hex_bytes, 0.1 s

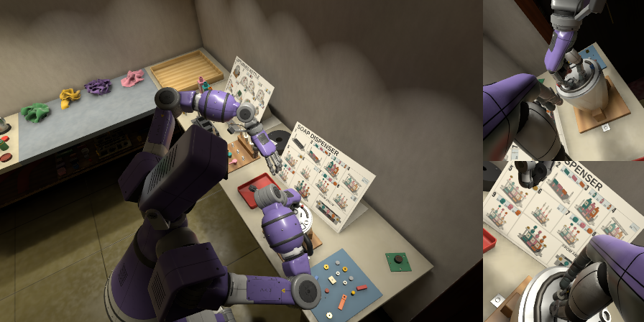R 71 973 623, 0 100 0, 77 1 63, 10, tips 15 30 125, 15 66 125, 7 44 66, -10 42 60. L -3 887 783, 0 100 0, -63 0 78, 96, tips 15 12 123, 21 -106 124, 4 -106 125, -13 -107 122. Base. Camera 1151, -8 74 67, 99 11 0

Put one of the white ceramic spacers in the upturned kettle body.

8018017E0800800800E008008008008008008008008008008007FB819800800800800800800000800800800800800800800800800800800800800800800
